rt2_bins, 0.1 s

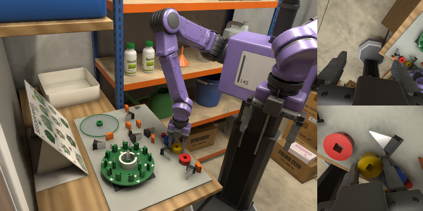R 310 -230 45, 0 0 -100, 35 -94 0, 51. L 526 124 422, 0 0 -100, 0 -100 0, 94. Base. Camera 1067 184 770, -70 -49 -52, -61 79 7

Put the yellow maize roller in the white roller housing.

0 132 130 144 128 128 128 144 128 128 128 128 128 128 0 128 128 128
